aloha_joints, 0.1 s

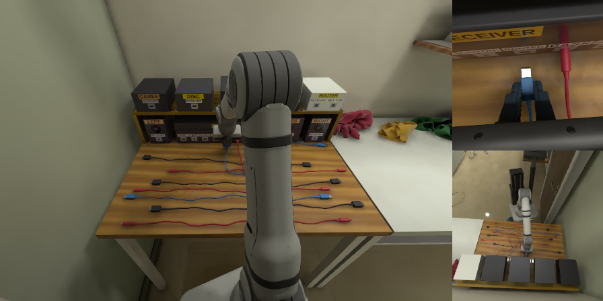R joints 11 23 108 -8 27 15, 624 -125 820, 35 -13 -93, -34 -94 1, 15. Torso joints 319. Base. Head -21 41. Camera 2 119 1359, 70 -27 -66, -36 -93 0
[0.194, 0.402, 1.890, -0.139, 0.470, 0.265, 0.14, 0.319, 0.000, 0.000, 0.000, -0.371, 0.715]

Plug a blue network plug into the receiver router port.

[0.196, 0.410, 1.879, -0.136, 0.474, 0.261, 0.00, 0.319, 0.000, 0.000, 0.000, -0.370, 0.715]
